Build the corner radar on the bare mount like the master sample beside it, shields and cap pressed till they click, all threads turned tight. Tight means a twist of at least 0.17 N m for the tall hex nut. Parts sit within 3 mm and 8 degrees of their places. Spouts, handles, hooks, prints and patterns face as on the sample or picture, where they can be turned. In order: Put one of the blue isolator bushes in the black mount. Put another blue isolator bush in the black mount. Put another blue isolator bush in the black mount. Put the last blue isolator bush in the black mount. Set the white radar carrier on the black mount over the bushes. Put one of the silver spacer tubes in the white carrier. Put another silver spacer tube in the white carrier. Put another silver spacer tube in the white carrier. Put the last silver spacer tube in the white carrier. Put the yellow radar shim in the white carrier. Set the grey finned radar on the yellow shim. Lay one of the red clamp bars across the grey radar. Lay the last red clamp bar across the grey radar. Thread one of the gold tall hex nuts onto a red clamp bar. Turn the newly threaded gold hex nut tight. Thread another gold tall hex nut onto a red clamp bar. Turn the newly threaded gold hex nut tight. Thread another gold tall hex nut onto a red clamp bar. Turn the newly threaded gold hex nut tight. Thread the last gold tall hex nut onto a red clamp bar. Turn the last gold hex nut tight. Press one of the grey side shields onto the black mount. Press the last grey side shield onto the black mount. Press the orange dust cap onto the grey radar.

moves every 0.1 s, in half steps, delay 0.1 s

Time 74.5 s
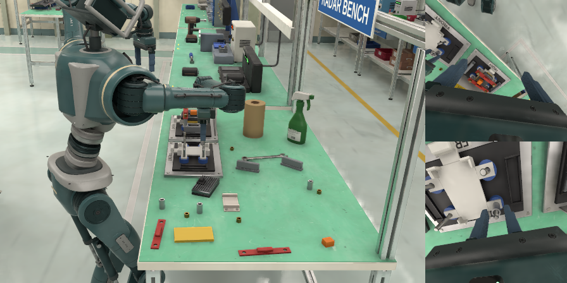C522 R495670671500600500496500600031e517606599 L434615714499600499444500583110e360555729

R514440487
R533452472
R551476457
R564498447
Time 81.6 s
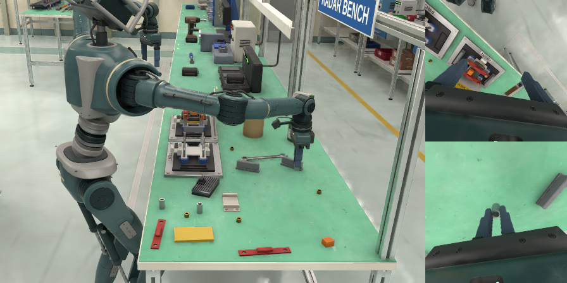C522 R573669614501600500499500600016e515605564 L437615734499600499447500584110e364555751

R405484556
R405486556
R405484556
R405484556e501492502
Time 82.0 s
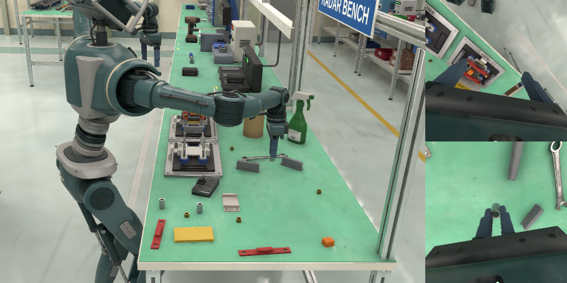C522 R553666625501600500499500600016e513604561 L437615734499600499447500584110e364555751

R405484556e506486508
R407486556e507490516
R405484556
R407482556
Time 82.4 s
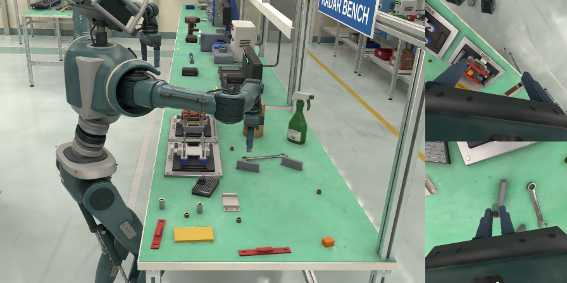C522 R533662637501600500499500600016e515602564 L437615734499600499447500584110e364554751

R408486553
R407484556
R408484555
R407484556500500500500
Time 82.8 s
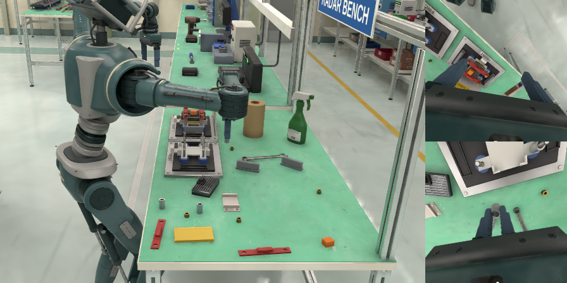C522 R513659649500600500499500600016e518601575 L437615734499600500447500584110e364554751

R407484556
R407484556e509486584
R410484554
R415486550
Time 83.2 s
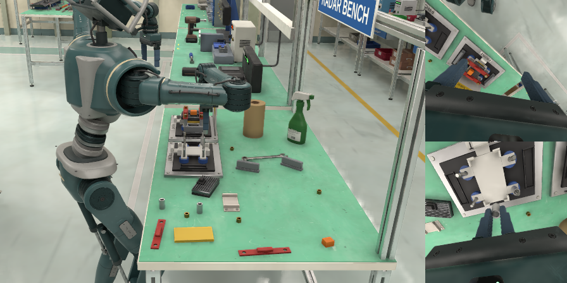C522 R493655661501600500499500600016e521599592 L437615734499600500447500584110e364554751

R425490543
R441500535502500499500
R462512524
R481522511
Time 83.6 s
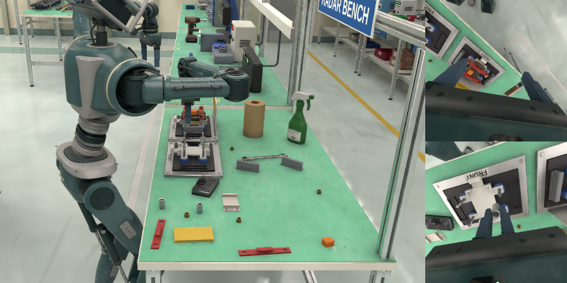C522 R478654669501600500499500600016e520599606 L437615734499600500447500584110e364554751

R495522502501500502500
hold
hold
hold
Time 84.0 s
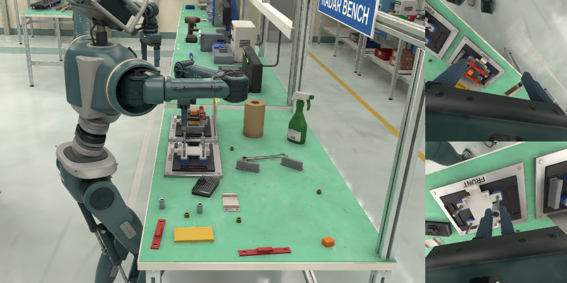C522 R477658670500600501499499600016e520601607 L437615734499600500447500584110e364554751

R500508504
R501518506
R502522504
R503520501
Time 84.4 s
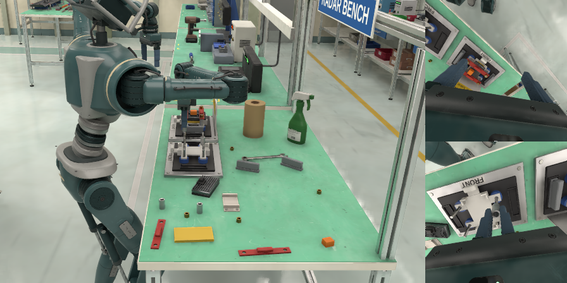C522 R477661671500600501499499600016e520603608 L437615734499600499447500584110e364554751

R500512500
hold
hold
hold
R500512500
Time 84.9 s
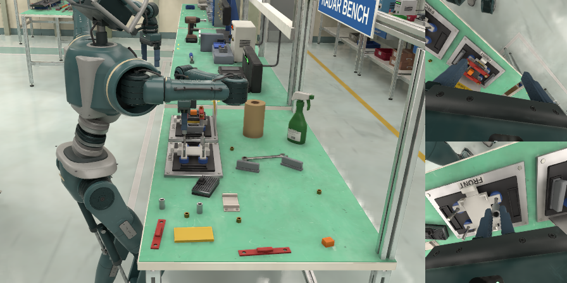C522 R477662671501600501499499600016e520603608 L437615734499600499447500584110e364554751

R500526500
R500544500
R500552500
R500542500
